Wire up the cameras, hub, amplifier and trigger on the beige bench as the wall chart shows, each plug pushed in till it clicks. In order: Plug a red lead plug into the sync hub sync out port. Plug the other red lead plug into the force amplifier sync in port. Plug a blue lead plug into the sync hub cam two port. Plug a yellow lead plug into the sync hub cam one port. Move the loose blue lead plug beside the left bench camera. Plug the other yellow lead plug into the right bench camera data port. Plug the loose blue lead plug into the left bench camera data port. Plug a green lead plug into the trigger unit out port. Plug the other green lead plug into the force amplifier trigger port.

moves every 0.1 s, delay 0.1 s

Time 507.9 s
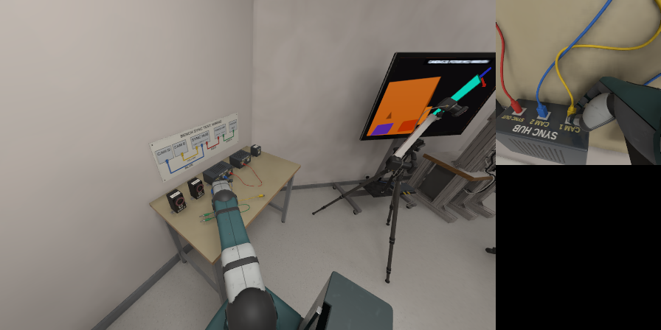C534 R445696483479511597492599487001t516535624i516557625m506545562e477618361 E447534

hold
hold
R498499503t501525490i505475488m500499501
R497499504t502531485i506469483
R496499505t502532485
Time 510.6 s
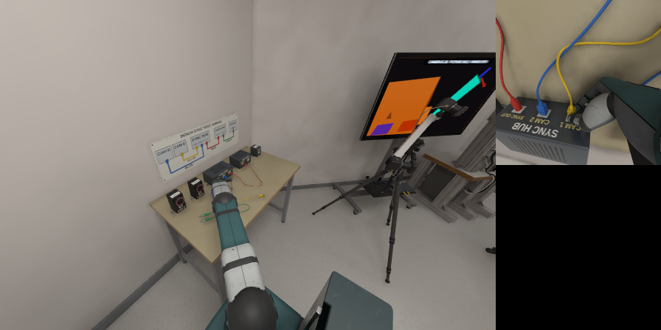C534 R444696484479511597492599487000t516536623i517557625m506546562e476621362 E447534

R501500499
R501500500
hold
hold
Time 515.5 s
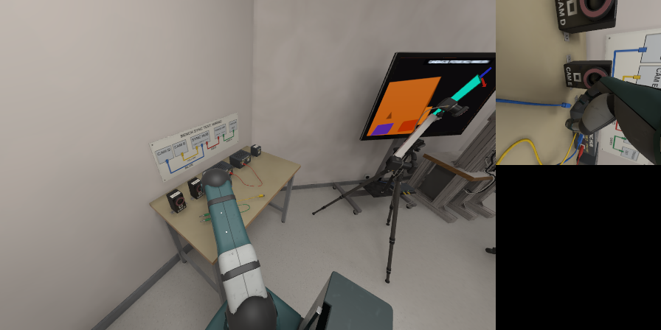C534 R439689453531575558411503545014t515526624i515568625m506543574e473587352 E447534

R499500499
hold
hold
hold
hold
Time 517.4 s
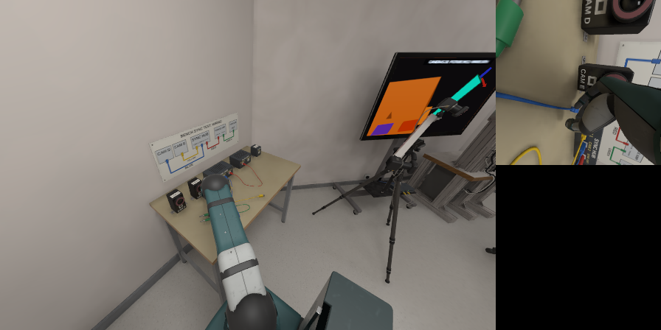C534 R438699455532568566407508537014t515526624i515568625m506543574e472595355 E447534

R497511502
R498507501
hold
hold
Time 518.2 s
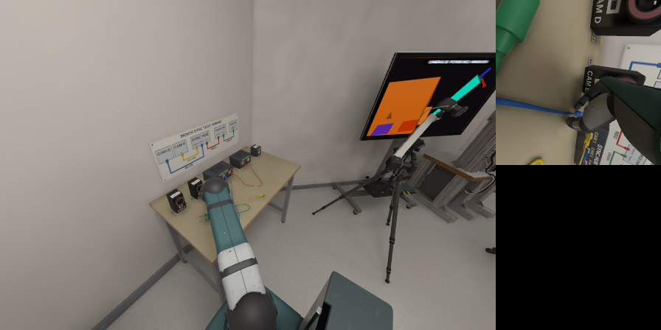C534 R436702456531566568407508535008t515531624i515565626m506543574e471599356 E447534

R501503500t500504500i501493500
Rt500504500i501493500
Rt500504500i501491499
Rt500504500i502490499
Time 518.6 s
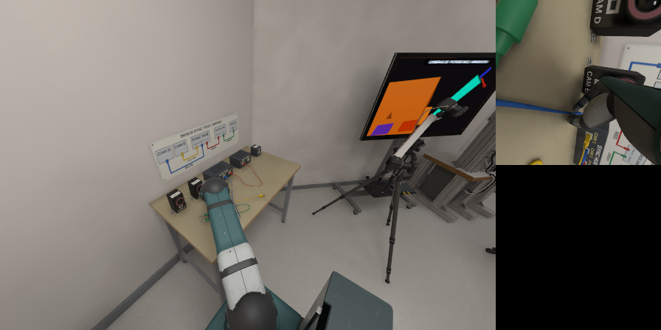C534 R436702456531566568407508535002t515535624i515561627m506543574e471599356 E447534

R503503499t500504500
Rt500505500i502491498
Rt499505500i501490498
Rt499506500
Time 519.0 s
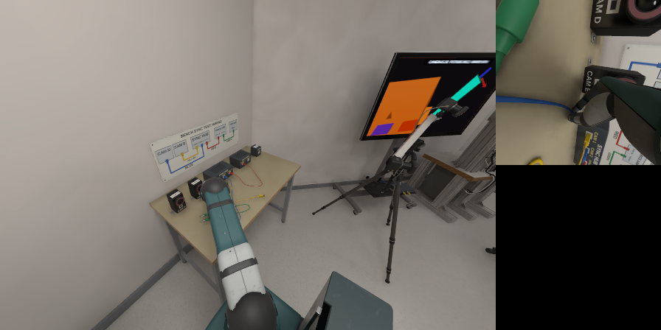C534 R436702456531566568407508535000t516538625i516556627m506543574e471599356 E447534

R501503500t499507500i501492498
Rt500505499i501495499
Rt500509496i502488496m500500499
R500503500t501517494i503480493m500500497
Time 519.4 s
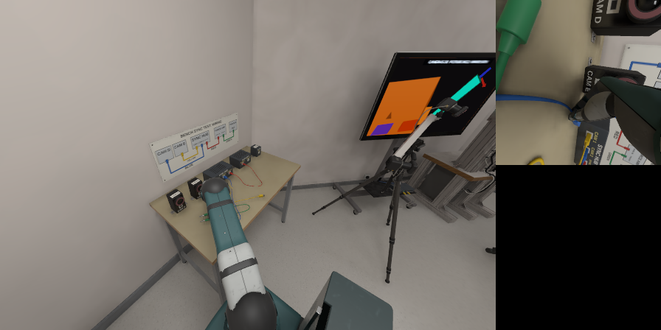C534 R436702456532566568407508535000t515541626i516555626m506543574e471599356 E447534

Rt501521492i504477491
R501504498m500500497
Ri498482492m500500497
Rt501520493m500500497
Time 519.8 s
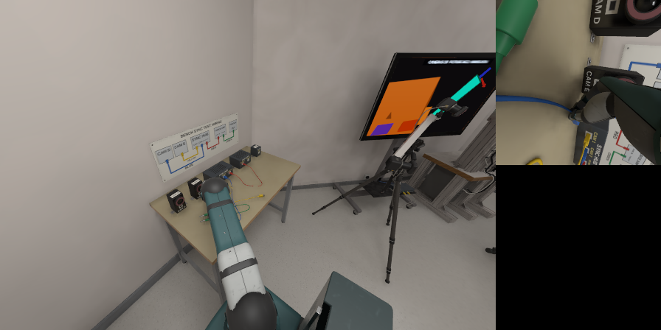C534 R436702456531566568407508535000t515542625i518550625m506543571e471599356 E447534

Rm500500497
R502502500m500500497
Rm500500497
Rm500500497
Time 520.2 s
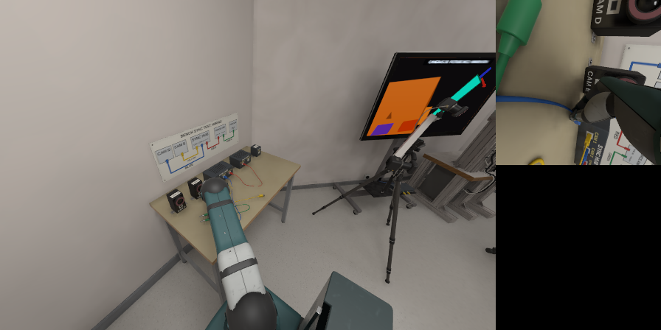C534 R436703456532566568407508535000t514542625i517551625m506543567e471599356 E447534

R502502498499501500500m500500497
R504502492497502501500m500501498
R505501485495502501500m500501498
R504501481495502501500m500501499
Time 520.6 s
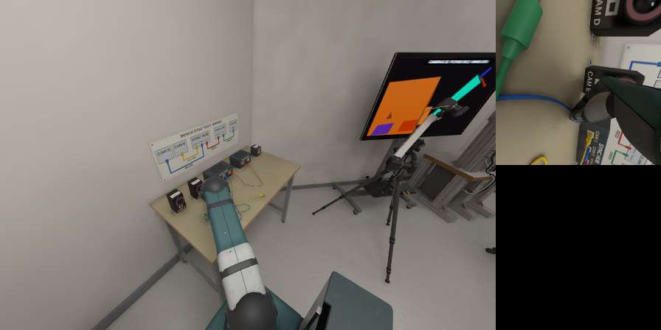C534 R437703454532568566407508536000t514542625i517551625m506544564e471598356 E447534

R502502480495502502500m500501499
R498502480495502502500
R495502479495500501500
R492502479496500501500
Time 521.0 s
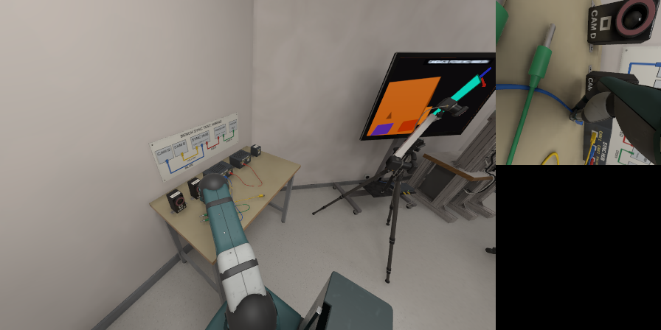C534 R437702446531573561408508538000t514542625i517551625m506545563e471592354 E447534

R491502481496500501500
R492502483496500501500
R494502486t503517494i503483493
Rt502506497i501494498m500499504
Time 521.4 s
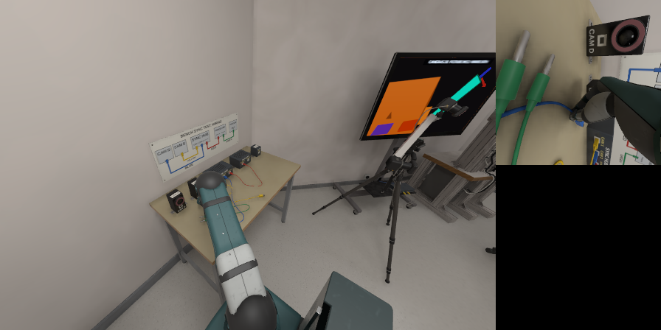C534 R434702439530575558407508537000t514542625i517551625m506545563e469588351 E447534

R498502496499500500500t502491499i499511501m500500507
R499503498t501484500i498517501m500499510
Rt502483499i498521501m500499508
Rt500489499i498520499m500500502
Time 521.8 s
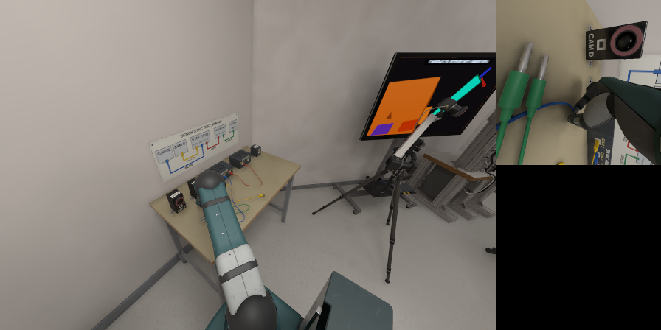C534 R433702437530576558407508537003t515532625i516557625m506544571e468587351 E447534

Ri499515499m500500502
R500503500i500512499
Rt500500501i500508500
hold
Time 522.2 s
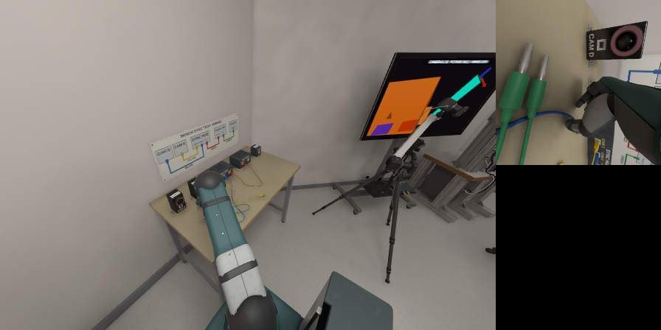C534 R433702437530576558407508537018t515525624i515572624m507544574e468588351 E447534

Ri500502501
Rt500501500
R501502500i501500502
Ri501499502
Ri501498502
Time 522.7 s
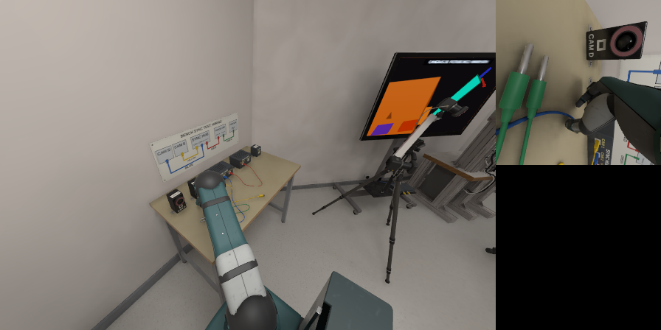C534 R433702437530576558407508537017t515526625i515573625m506544574e468587351 E447534

Ri501498501
R502498501i501497501
R502488502
R505478510499504502500i500497500
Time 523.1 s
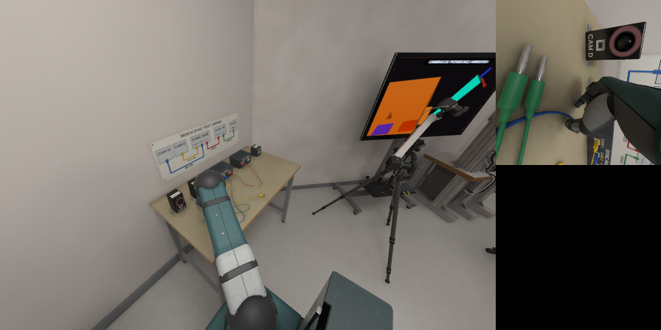C534 R433702437530576558407508537016t515526624i515571626m506544574e469587350 E447534

R510474522498508506500
R512479529498510507500
R511486527499509507500i500499499
R507493518499506505500
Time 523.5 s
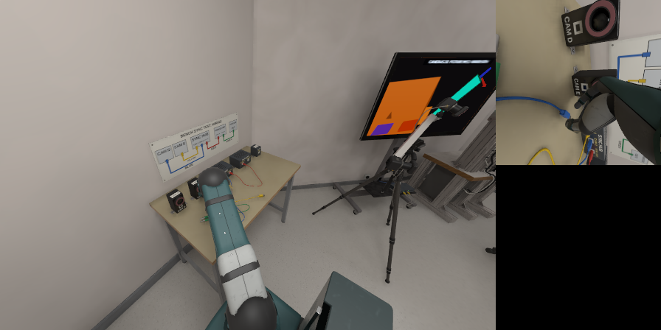C534 R437693444530579553411504545015t515526624i515569626m506544574e472584350 E447534

hold
R501500502500501501500
hold
hold
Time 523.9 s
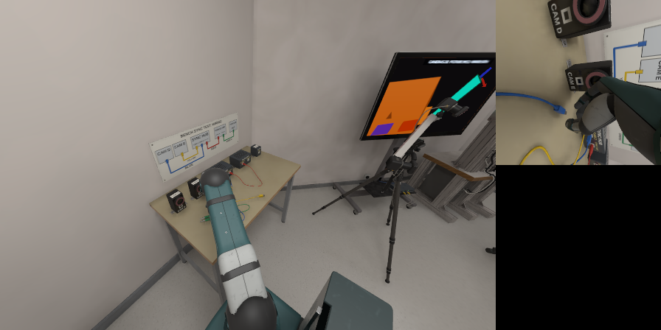C534 R438691449529581550414500550014t515526624i516568625m506544574e473585351 E447534

hold
hold
R500504501505498500500
R499508502511497500500
R499513503516496501500
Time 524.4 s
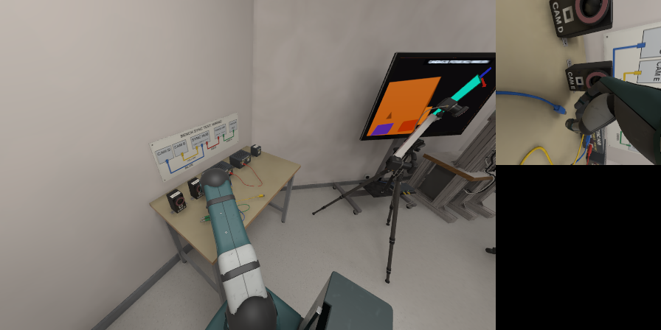C534 R438692449529579555413498549014t515526624i516568625m506544574e473586352 E447534

R499515504518496501500
R499517503516497501500
R499516502512498500500
R499515501
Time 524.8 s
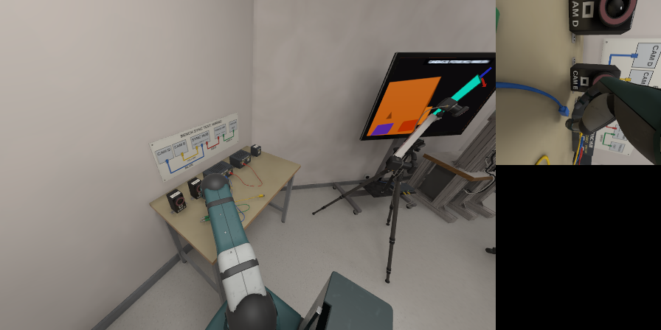C534 R437698451525565572411486543014t515526624i516568625m506544574e472593354 E447534

R500513500t500505500i500496500
R500508500501500500500
Rt500505500i500496500
Rt501505500i500496500
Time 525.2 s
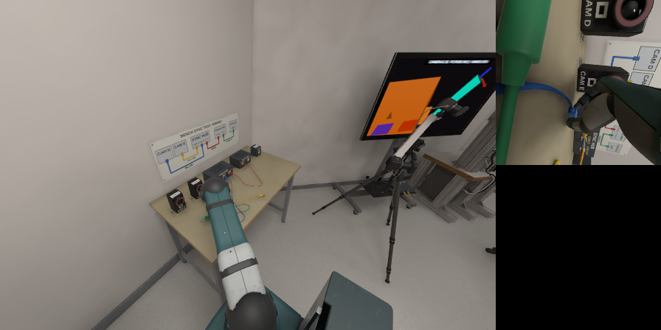C534 R437702452524562575411484542009t514530624i516565625m506544574e471598356 E447534

Rt501505500i500496500
Rt501505500i500495500
Rt500505500i500495500
Rt501501499i500498499
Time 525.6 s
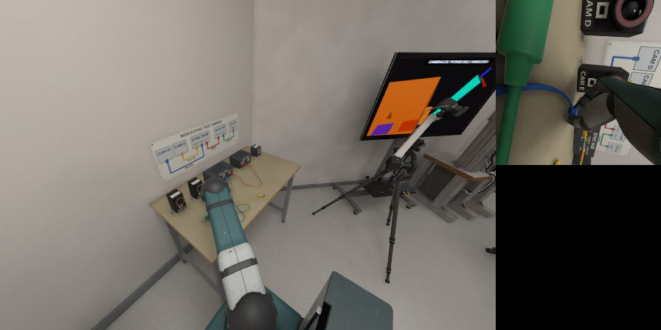C534 R437702452524562575410485542003t515534625i516561626m506544574e471599356 E447534

Rt501505498i501495498m500500499
Rt501506498i501494498m500500497
Rt501505499i501496499
Rm500500497
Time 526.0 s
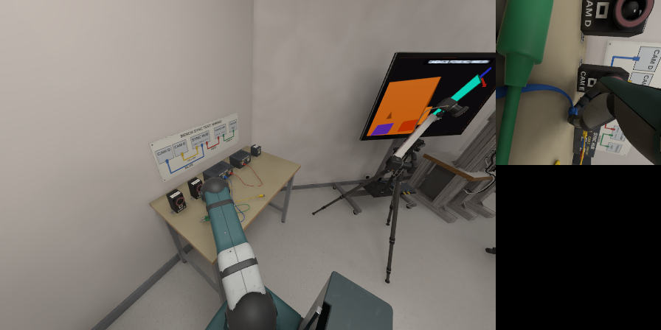C534 R437702451524562575410485542002t515535624i516560625m507544573e471599356 E447534

Rm500500497
Rm500500497
hold
R500498500t500504499m500500497
R500490500
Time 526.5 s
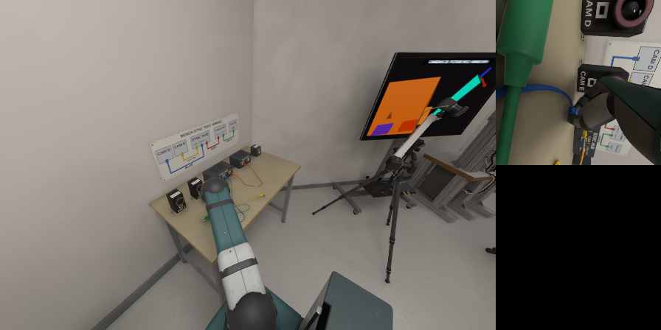C534 R437702451524562575410485542002t515535624i516560625m507544569e471599356 E447534

R499480499500499499500t500503499i500497499m500500499
R497471495501497495500
R494465491503494491500
R491460487504490485500m500500501
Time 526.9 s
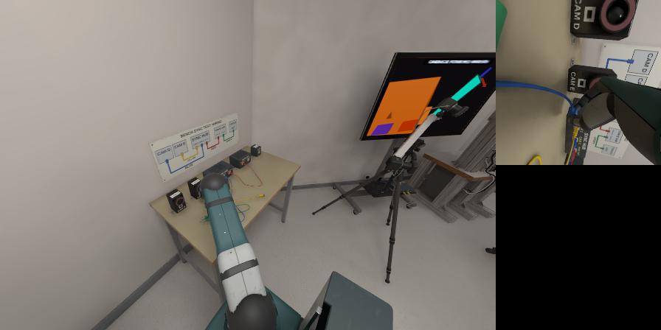C534 R437693450525560576409488539002t515535624i516560625m507544567e471592354 E447534

R489457483505488481500
R488456481505487480500
R488456481506486480500t500504499i500496499
R488457481507485479500t500505499i501495499m500500499
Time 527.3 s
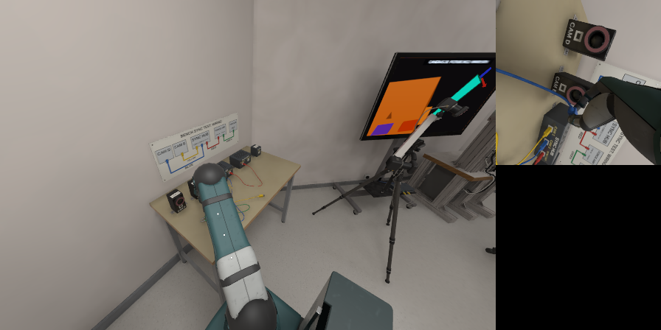C534 R432675443525547585403510522002t515535624i516560625m507544568e471577346 E447534

R488458481507484478500t500506498i501494498m500500498
R486463479508482476500i501494498m500500497
R484470477509480474500t500507498i501493498
R483484476510479473500m500500497
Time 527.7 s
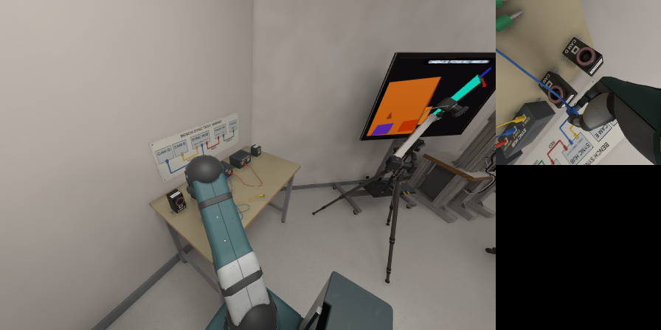C534 R426658435515529594409541502001t515535624i516559625m507544566e472564335 E447534

R482497476511478472500m500501498
R481514477511478473500
R482527479511478474500
R483538481511480477500
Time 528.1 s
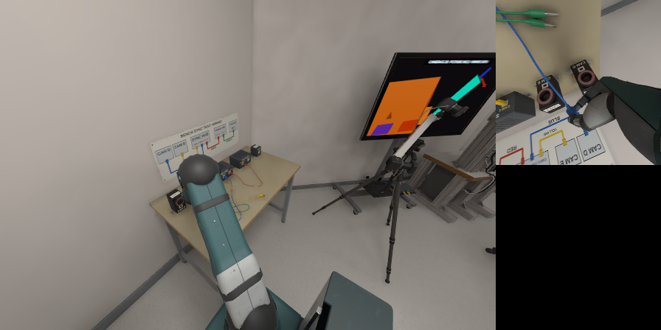C534 R418658425492511599434573486001t515536624i516559625m507545563e470560330 E447534

R484543483510481480500
R485546484509482481500t501505498i501494498
R485545485509483482500t500504499i500495499
R486543485508484483500t501505498i501494498m500500501
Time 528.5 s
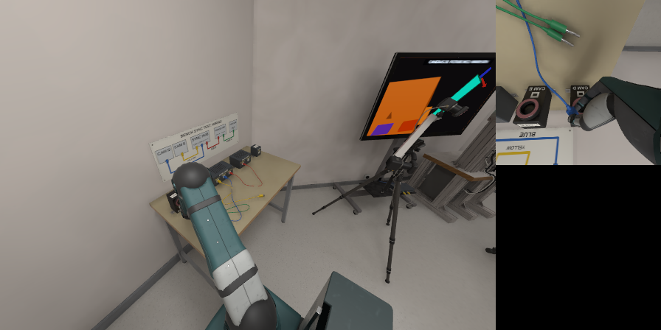C534 R410676418468503595463591484002t515536624i516559625m507545563e463569334 E447534

R487539486508485484500t500506498
R490531489506488488500t500507498i501493498m499500500
R492522492504491492500t500506499i500495499m500500499
R496511496502495496500t500503499i500497499m500499500
